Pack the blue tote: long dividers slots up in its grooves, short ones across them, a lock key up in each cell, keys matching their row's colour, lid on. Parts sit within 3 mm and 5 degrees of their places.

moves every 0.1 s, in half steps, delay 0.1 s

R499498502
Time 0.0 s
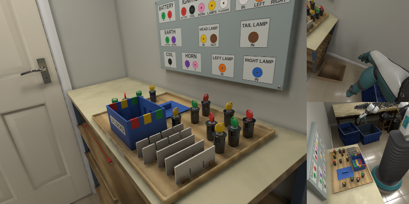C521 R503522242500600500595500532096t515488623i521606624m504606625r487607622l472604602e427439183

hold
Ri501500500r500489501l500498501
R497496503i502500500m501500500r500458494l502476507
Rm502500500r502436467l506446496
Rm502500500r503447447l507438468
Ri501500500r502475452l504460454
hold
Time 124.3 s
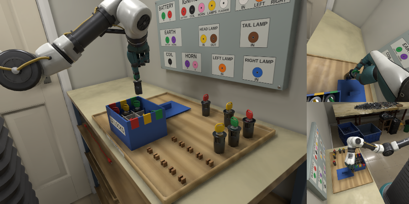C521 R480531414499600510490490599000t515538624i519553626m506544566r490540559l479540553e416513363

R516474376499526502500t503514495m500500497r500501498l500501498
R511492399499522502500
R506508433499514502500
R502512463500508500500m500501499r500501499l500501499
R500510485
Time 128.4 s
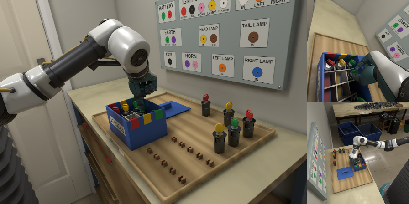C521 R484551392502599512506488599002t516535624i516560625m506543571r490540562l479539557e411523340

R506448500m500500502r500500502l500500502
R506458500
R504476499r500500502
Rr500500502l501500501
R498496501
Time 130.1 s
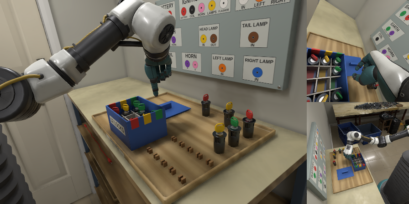C521 R499542392500599512495488599002t515534624i516559625m506543574r490540566l479539560e433520333

B504448536
B504452534
B504458530
B503464525
B502473519
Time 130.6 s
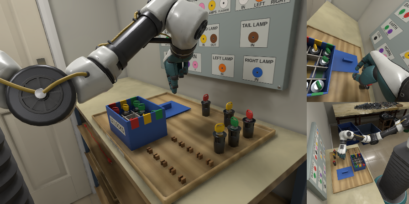C521 R512542394499599512484488598002t515534624i516559625m506543574r490540566l479539560e452520329

B501483512
hold
hold
hold
hold
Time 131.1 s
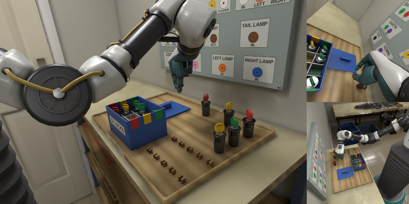C521 R513542395499599512481488597002t515534624i516559625m506543574r490540566l479539560e456520328

hold
hold
hold
hold
hold
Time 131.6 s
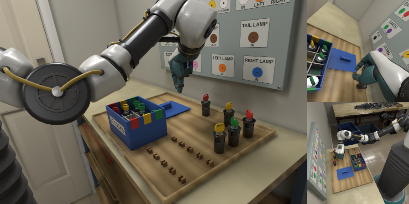C521 R514542395499599512481488597002t515534624i516559625m506543574r490540566l479539560e456520328

hold
hold
R508496502501502498500t500497500i500502500
R523496506502504494500
R550498514501506490500
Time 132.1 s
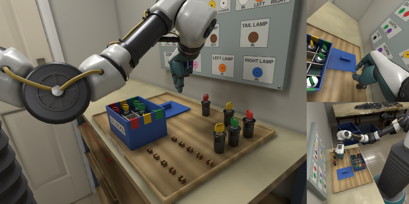C521 R515542395500599513482487598004t515533624i516560625m506544574r490540566l479539560e456519329

R571502520500508485500
R584512526501512482500
R582520525501512482500
R564518518500510484500
R541508509
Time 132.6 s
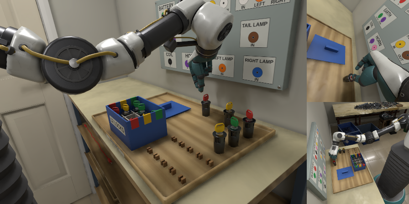C521 R534546401512598513489489599006t515532624i516561625m506544574r490540566l479539560e461508341

R518502503
R506496500501502496500
R498496499
hold
hold
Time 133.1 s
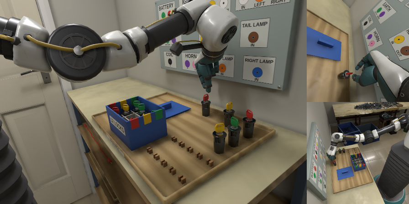C521 R537546401515598513490488599006t515532624i516561625m506544574r490540566l479539560e461506342

R494506500
R492518500
R489530501
R492532500t500506500i500496500
R494526500
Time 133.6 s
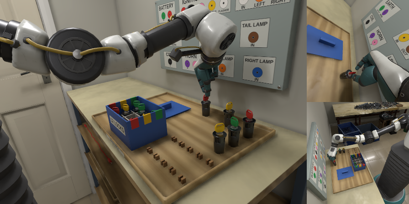C521 R536552401516598513490488599005t515532625i516561625m506544574r490540566l479539560e460508342

R496516499i501495500
R496506501t500505500i501495500
Rt500503500i501495500
Rt500504499i500497499
R496496499t501509496i501492496m500500498r500500498l500500498
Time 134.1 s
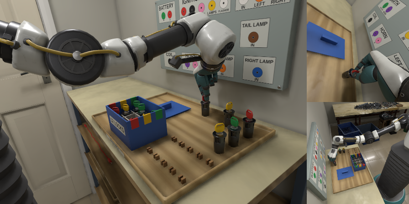C521 R536554401516598513490488599000t515537625i516556626m506544574r490540566l479539560e460508342

R496494499t502514494i502488494m500500497r500500497
R496490499i502487495m500500497l501500497
R496482499m500500497r500500497
R494470498m500500497r500500497l501500498
R481436495501496498500t501512496m500500497l500500498
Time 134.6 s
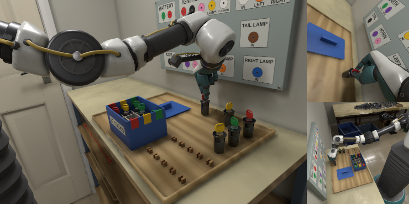C521 R536552401515598513490488599000t516539624i516555625m506544570r490540562l479540556e460508342

R463404490500490500500m500500497r500500497l500500498
R435392482500482500500
R412400473500476500500m500500497r500501497l500501498
R387424466500470500500
R370442462499466502500
